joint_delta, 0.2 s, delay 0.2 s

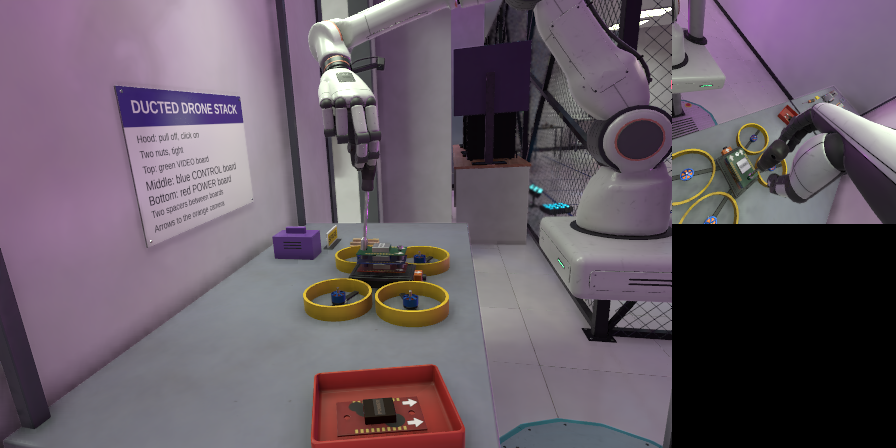R joints 4 24 80 -9 119 -163, 569 68 1140, 1 1 -100, -45 89 0, 55, tips 21 29 177, 34 105 178, 9 104 178, -14 57 94, -30 55 85. Torso joints 562. Base. Camera 383 887 1215, 28 -93 -25, -96 -27 -8

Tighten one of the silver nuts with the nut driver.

R508486520498498491499t500500500i500500499m500500500r500500500l500500500 B500500500
